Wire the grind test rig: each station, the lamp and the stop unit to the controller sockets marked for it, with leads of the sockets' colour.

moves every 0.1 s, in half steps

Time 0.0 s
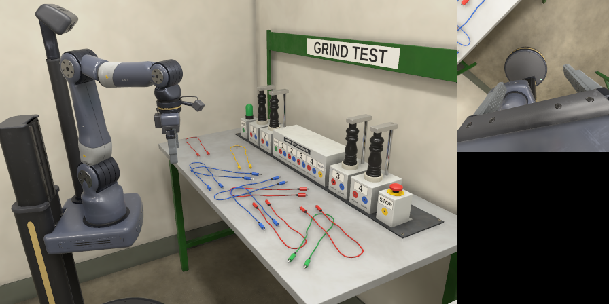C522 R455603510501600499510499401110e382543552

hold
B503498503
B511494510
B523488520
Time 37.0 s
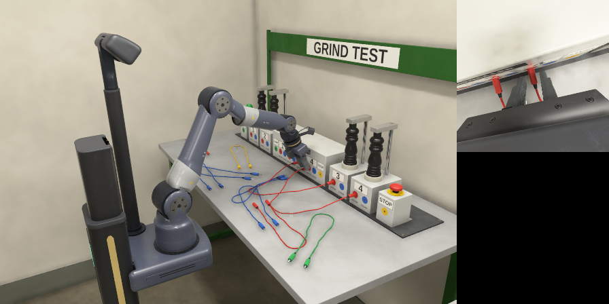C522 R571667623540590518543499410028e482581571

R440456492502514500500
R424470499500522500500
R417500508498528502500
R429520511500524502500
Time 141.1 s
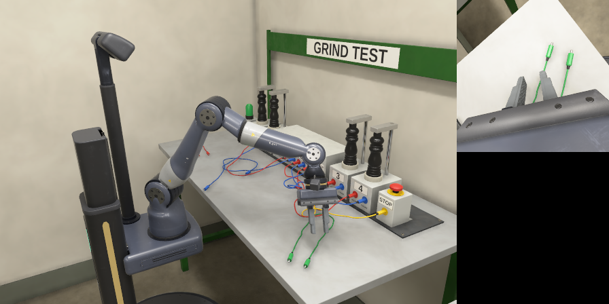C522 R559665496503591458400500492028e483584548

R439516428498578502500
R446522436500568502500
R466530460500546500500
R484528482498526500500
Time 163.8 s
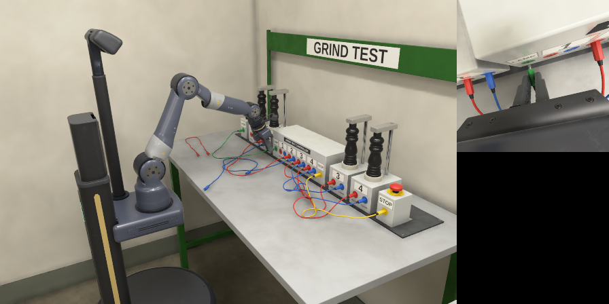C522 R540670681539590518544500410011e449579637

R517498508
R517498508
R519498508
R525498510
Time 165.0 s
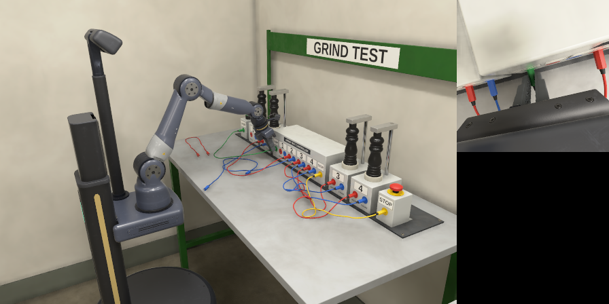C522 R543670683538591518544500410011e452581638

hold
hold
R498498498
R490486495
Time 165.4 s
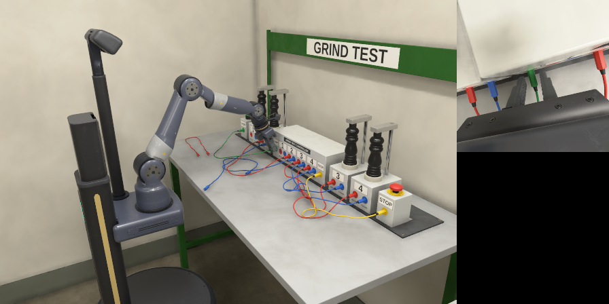C522 R543670683538591518543500410028e452581638

R479466492
R454454496500514498500
R423452505500538500500
R400466518500558500500
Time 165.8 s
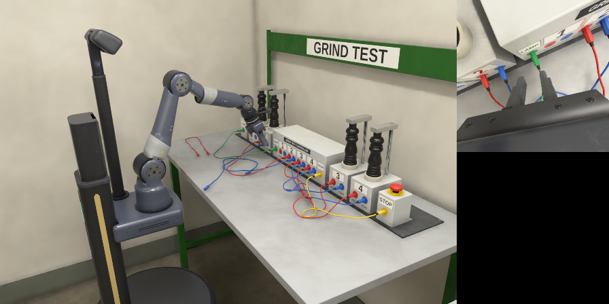C522 R531661683541590511525500403028e442576636

R393490530500566500500
R390506536500570500500
R388510539500572500500
R386510539500574500500
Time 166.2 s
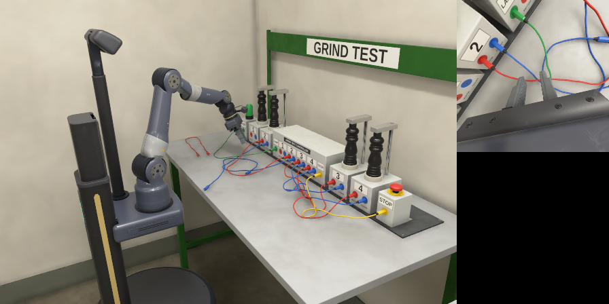C522 R507662692542590489474500403028e432573640

R384512539500576500500
R379512542500578500500
R381512543500578500500
R381516541500576502500
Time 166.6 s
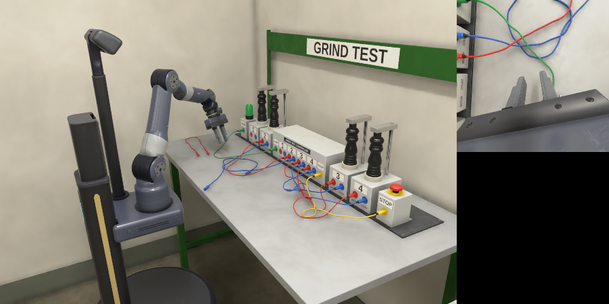C522 R481664701530590468426501433028e428576651

R383520541500574502500
R400526534502566502500
R438534520502544502500
R469532509500524502500
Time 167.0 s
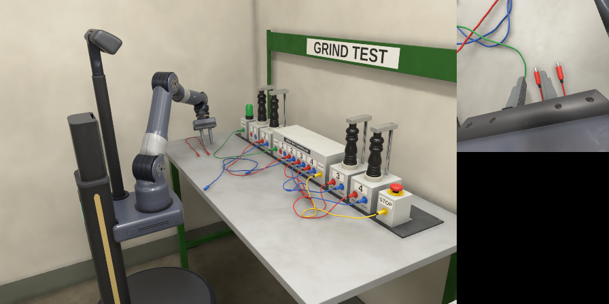C522 R463671707515590459405501467028e426581660

R488518503500512502500
hold
R500500498502500500500
hold
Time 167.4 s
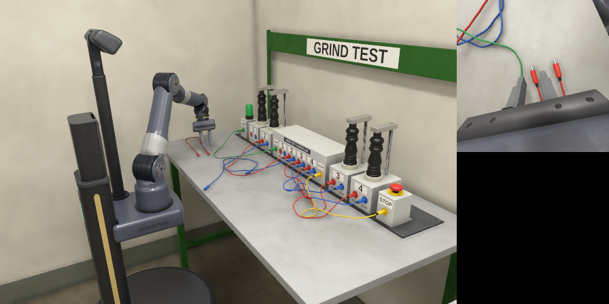C522 R463672708513590459405500470028e426582662

R500498498
hold
hold
R502498498
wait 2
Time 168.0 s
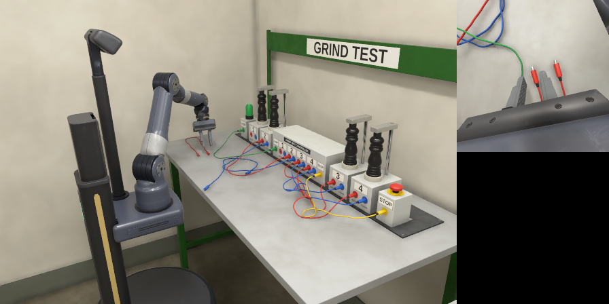C522 R463672708513590459405500470028e427582662

hold
R500518500500498500500
R500536500502496502500
R500540498
R500534498
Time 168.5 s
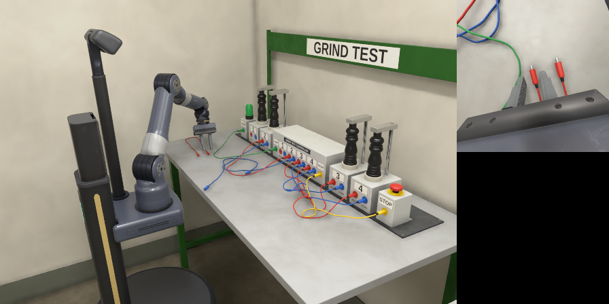C522 R463678708513591460405499468028e427583664

R500522498
R498512498
hold
hold
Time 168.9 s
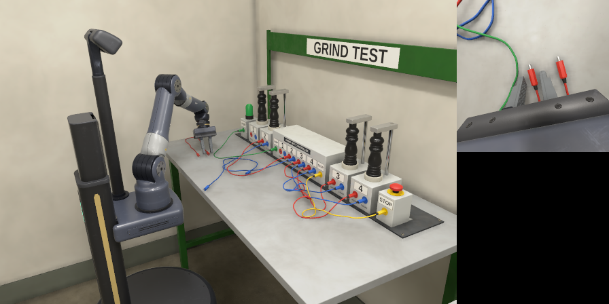C522 R463682708513591460405500468028e428584665

R500498498500500500472
hold
hold
hold
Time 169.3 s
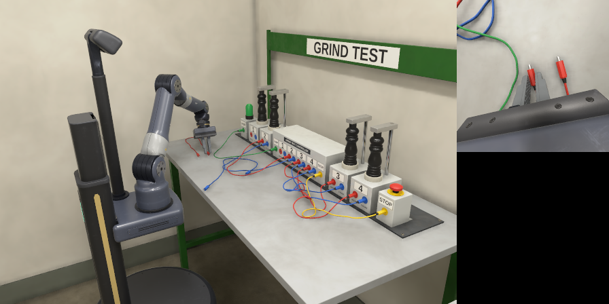C522 R463681708513591460405500468012e428584665

hold
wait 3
R504478500500492500500
R510456505500478500500
R529446515500452500500
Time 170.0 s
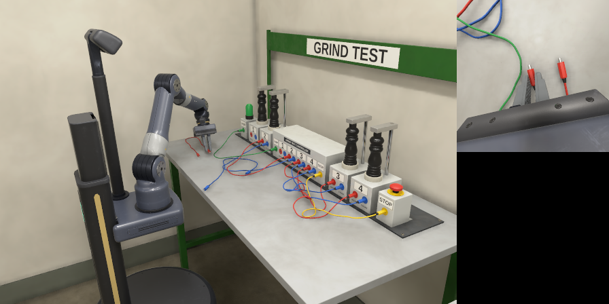C522 R464678708515591460407499464011e427583663

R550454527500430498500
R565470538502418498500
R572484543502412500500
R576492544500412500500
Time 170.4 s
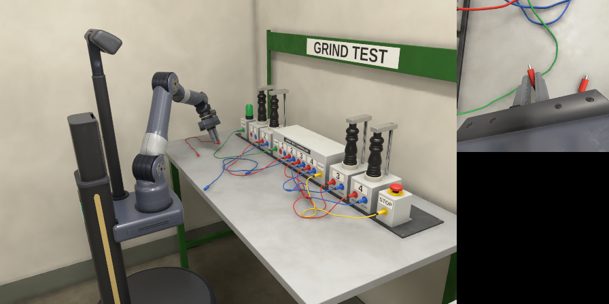C522 R477670716535591477444500417011e427581660

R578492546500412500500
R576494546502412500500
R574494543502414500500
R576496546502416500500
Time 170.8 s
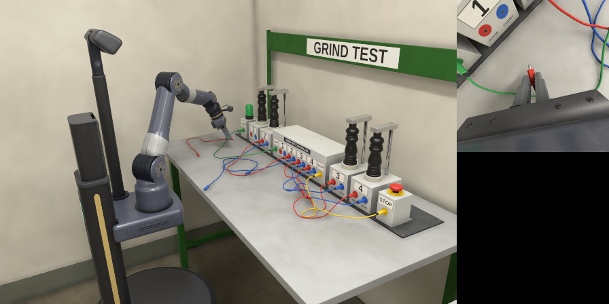C522 R493669726542591502506500400011e431581658

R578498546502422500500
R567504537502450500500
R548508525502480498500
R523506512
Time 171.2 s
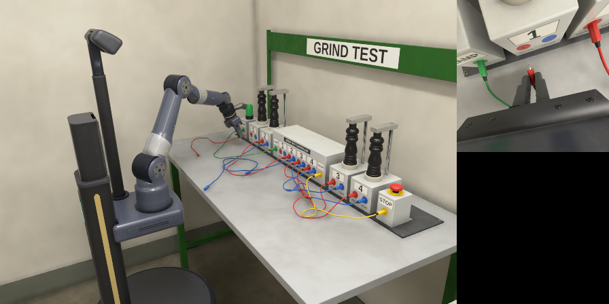C522 R507670735538590519543501410011e439585660

R508500501500498500500
hold
R498498498500500500500
hold
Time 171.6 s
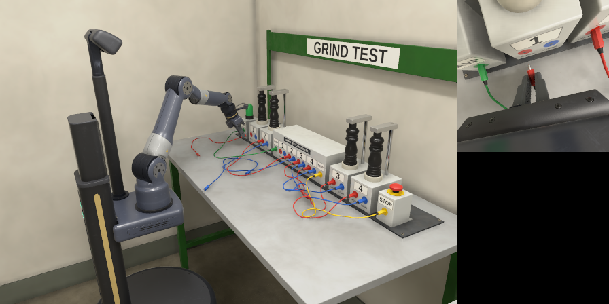C522 R509670735538590519544500410011e440585661

hold
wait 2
R498500496
hold
R498498498
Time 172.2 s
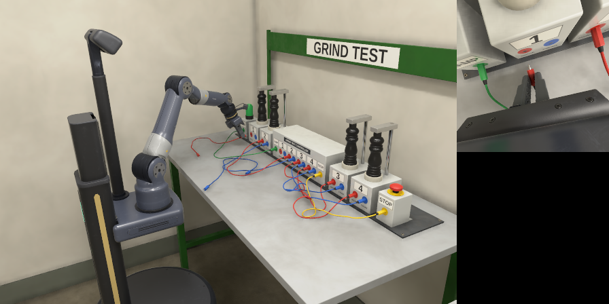C522 R508670735538590519543500410011e440585661

hold
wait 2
R516498506497500508500
R531496513493500513500
R531498513
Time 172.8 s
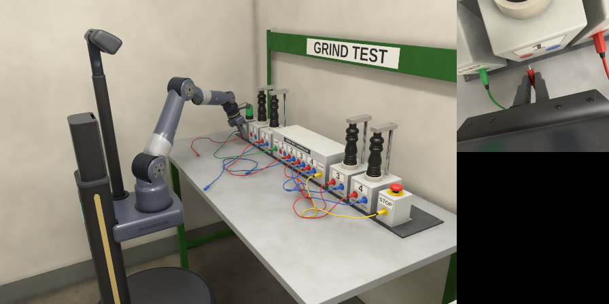C522 R510670736535592517543500410011e443589663

R521498508498500504500
R516498506
R517498508
R521498508
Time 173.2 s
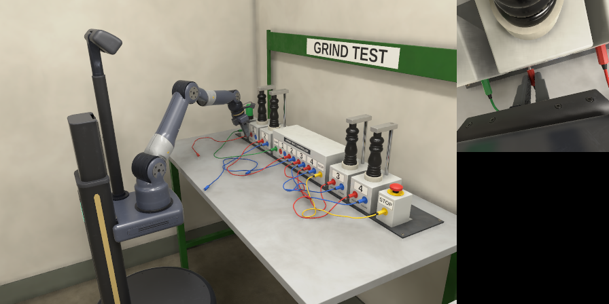C522 R515670738532594515543500410011e447592666

R525498510
R521498508
hold
R510500503
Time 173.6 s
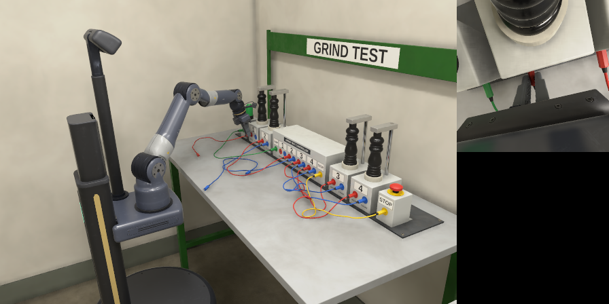C522 R516670739530594514543499410011e448594667

R504500500
R502498498505500494500
hold
hold
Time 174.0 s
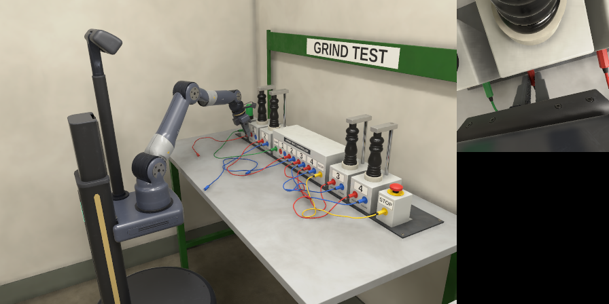C522 R516670739531594515543500410011e447593666

R500498498500500500500
hold
hold
hold
R500498498500500500517
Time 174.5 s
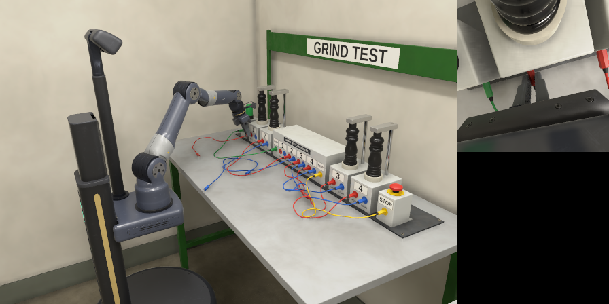C522 R516670739531594515543500410011e447593666

hold
hold
hold
hold
R491482493502500498500
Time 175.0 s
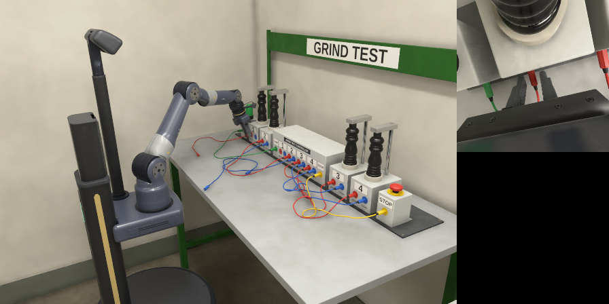C522 R516670739531594515543500410028e447593666

R477460486502504496500
R449450471500526496500
R418456456500554498500
R397474444500574496500
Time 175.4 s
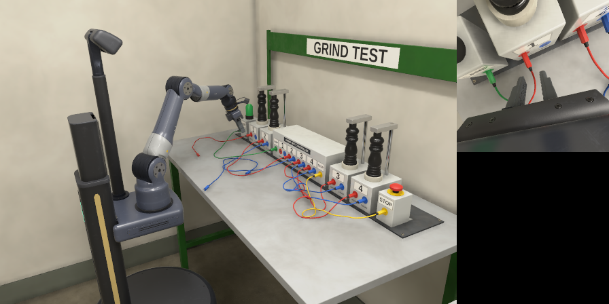C522 R505662733536593509525500403028e438585661

R390498437498582496500
R388512435498586496500
R386514433498590496500
R384512432496590496500
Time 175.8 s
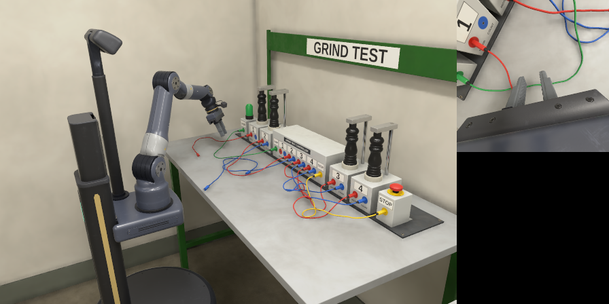C522 R484662722538592489470500404028e427579657

R382514432496592498500
R386518435496590498500
R392522437496584498500
R418530454496564500500
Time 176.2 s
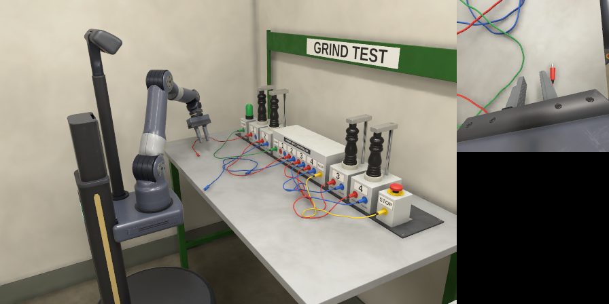C522 R457667707522590464414501449028e421577656

R452536473498542502500
R479528488498522502500
hold
R500502496
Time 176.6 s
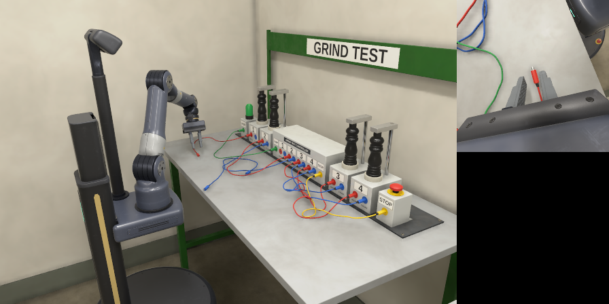C522 R450672704515590459406500467028e420578657

hold
R500500498
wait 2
R500500500
hold
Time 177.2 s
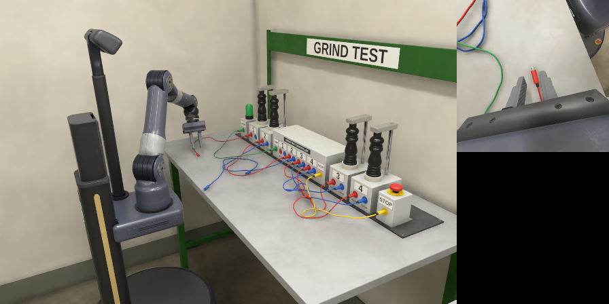C522 R450672704514590459406500467028e421578658

hold
hold
R500516498502500500500
R500534500
R500540500502498500500
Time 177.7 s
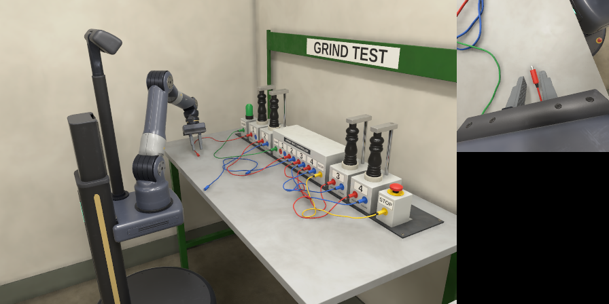C522 R450676704514590459406500467028e421579659

R500532500
R500522498
R500512498
R500504498
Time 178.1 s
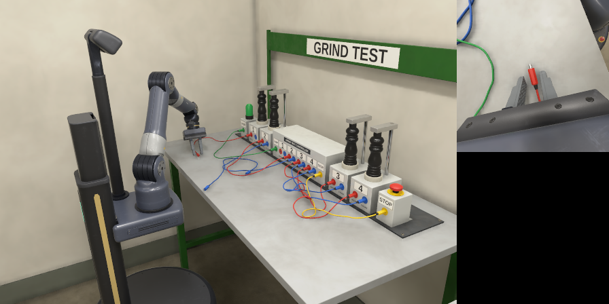C522 R450681704515590460406500466028e422580661

hold
R500500498500500500472
hold
R500498498
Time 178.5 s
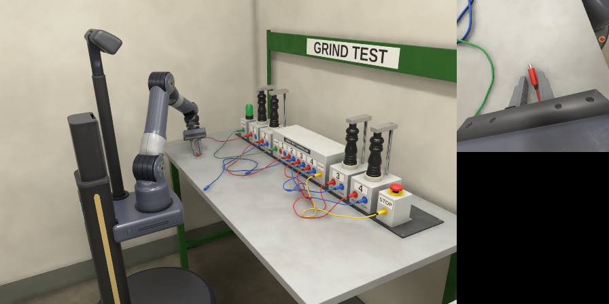C522 R451682704515590460406500466016e422580662

hold
hold
hold
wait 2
R500476498500496500500
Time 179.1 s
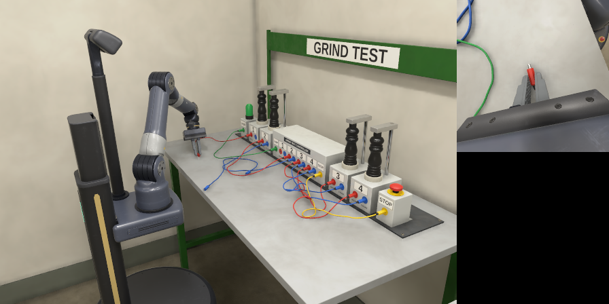C522 R450681704515590460406500466011e422580661

R504452496500490500500
R525432486502472500500
R551428475500456500500
R578446461500446500500
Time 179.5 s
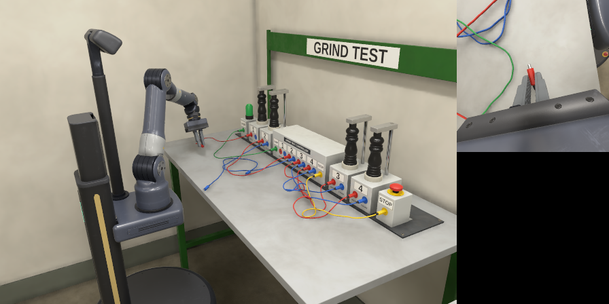C522 R458667701524591465417500444011e420575652

R599472453500444500500
R607488450500444500500
R609492450500442500500
R609492450500442500500
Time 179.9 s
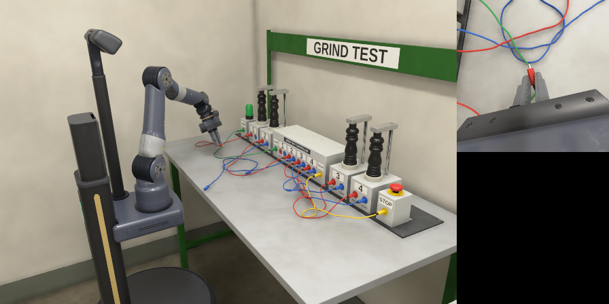C522 R481665690536591478448500415011e422571641

R607492450500442498500
R605492450500444498500
R607492450500444500500
R605492452500446500500
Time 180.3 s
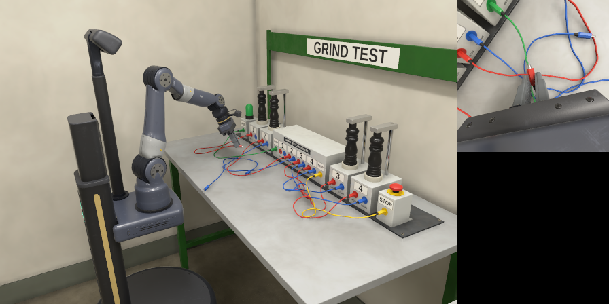C522 R504663679541591494487500401011e425570633

R605492454502444498500
R607494454502444498500
R605498456500446500500
R602514468500450500500
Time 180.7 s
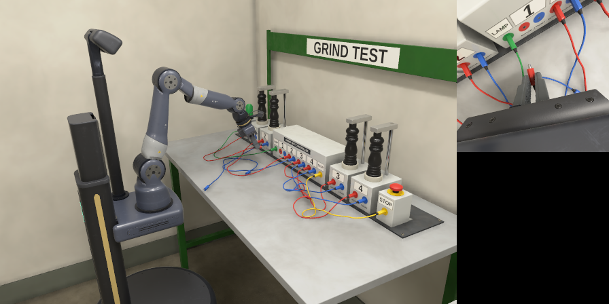C522 R524662671541591510523500403011e433572629

R592530483500456498500
R564538498500472498500
R538532506
R516518506
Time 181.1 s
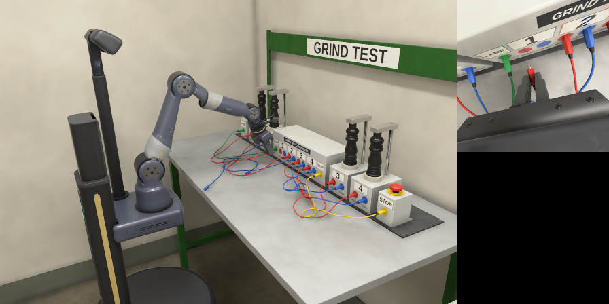C522 R539670669538591518542500409011e447577631

R504506502500498500500
R498498500
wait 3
R498498500
hold
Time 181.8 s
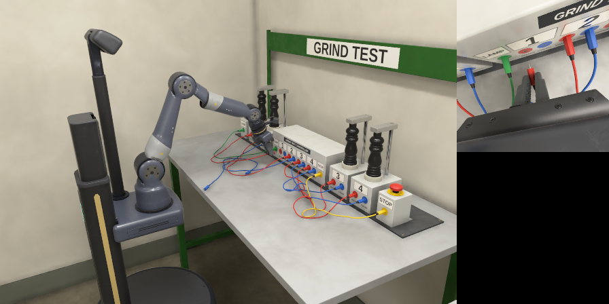C522 R539670670538590519543500410011e448577632

hold
hold
R514498505
R527498513
R525500512
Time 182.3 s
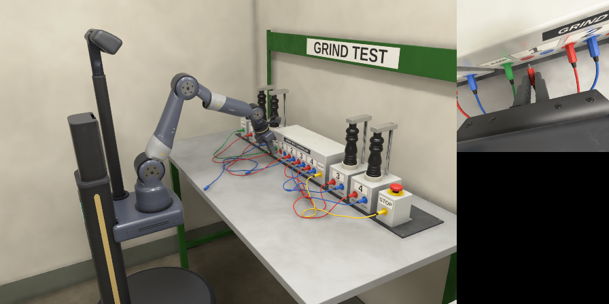C522 R543670672538591519543500410011e450579633

R519498508500500498500
R517498508
R517500508
R519498510
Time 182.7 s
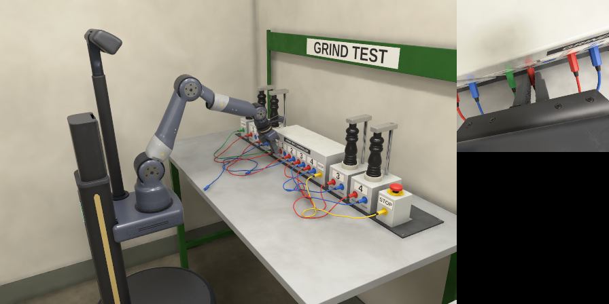C522 R546670673538591518543500410011e453581634

R523498510500500498500
R519500510
R513498507
R508498505
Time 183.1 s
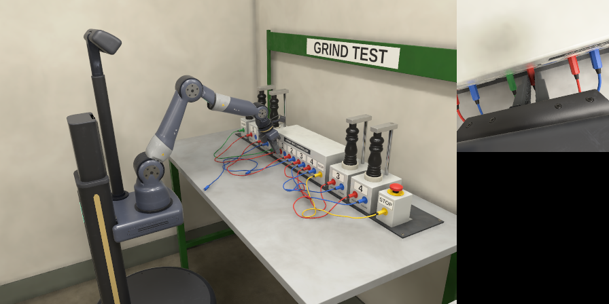C522 R547670673537591517543499410011e454582635

R500498500
hold
hold
hold
R500498500500500500500
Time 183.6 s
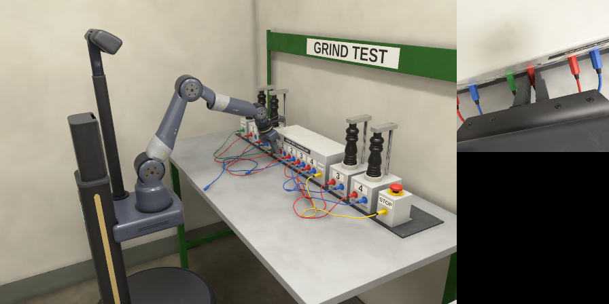C522 R547670673538591518543499410011e454581634

hold
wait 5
R498498498
R498498498500500500517
hold
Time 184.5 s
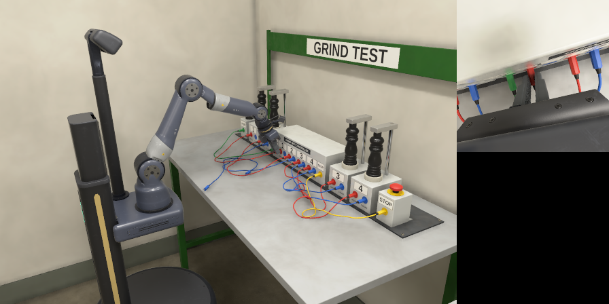C522 R547670673538591518543499410014e454581634

hold
hold
R496496498
R488478495502500498500
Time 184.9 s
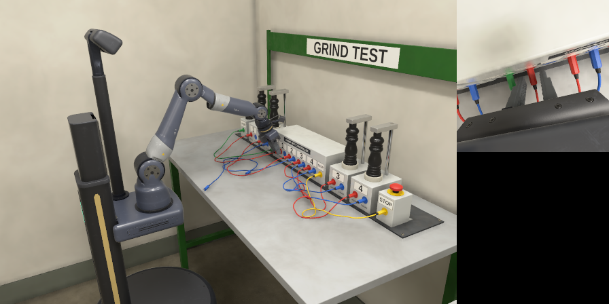C522 R547670673538591517543499410028e453581634

R477462488502506498500
R466458477500534500500
R459466470500562500500
R459476468498578500500
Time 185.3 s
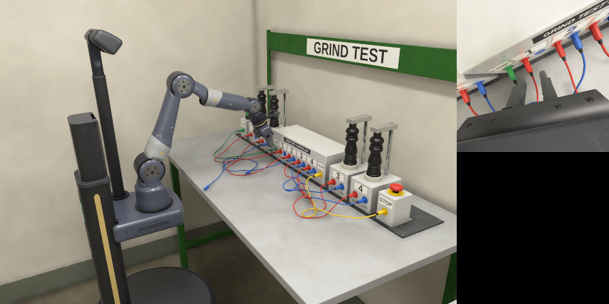C522 R540662669542590509521500402028e445576632

R461488468498586500500
R463500466500586500500
R461506464500586500500
R463508464500586500500
